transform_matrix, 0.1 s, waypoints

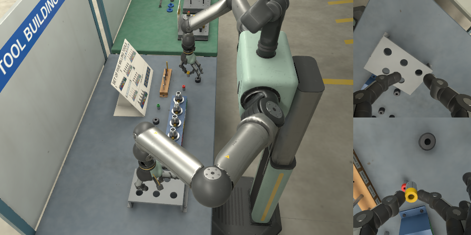R 372 -532 133, 1 -1 -100, -97 25 -1, 14, tips 0 -18 145, 23 79 145, 0 14 147, -23 79 145. L 452 349 316, 1 0 -100, 85 52 1, 32, tips 0 26 145, 23 -103 129, 0 -24 146, -23 -102 129. Base. Camera 259 891 1346, 9 -65 -75, -99 -9 -5
right matrix: -0.252 -0.968 0.010 0.372 -0.968 0.251 -0.009 -0.532 0.006 -0.012 -1.000 0.133; gripper: 0.014; thumb: 0.000 -0.018 0.145; index: 0.023 0.079 0.145; middle: 0.000 0.014 0.147; ring: -0.023 0.079 0.145
left matrix: -0.522 0.853 0.008 0.452 0.853 0.522 -0.001 0.349 -0.005 0.007 -1.000 0.316; gripper: 0.032; thumb: 0.000 0.026 0.145; index: 0.023 -0.103 0.129; middle: 0.000 -0.024 0.146; ring: -0.023 -0.102 0.129
base: 0.000 0.000 0.000

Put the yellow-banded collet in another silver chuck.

right matrix: -0.261 -0.965 0.007 0.395 -0.965 0.261 -0.003 -0.461 0.001 -0.007 -1.000 0.157; gripper: 0.001; thumb: 0.000 -0.011 0.142; middle: 0.000 0.002 0.142
left matrix: -0.522 0.853 0.009 0.452 0.853 0.522 -0.007 0.349 -0.011 0.004 -1.000 0.315; gripper: 0.033; index: 0.023 -0.103 0.128; ring: -0.023 -0.102 0.130
base: 0.000 0.000 0.001
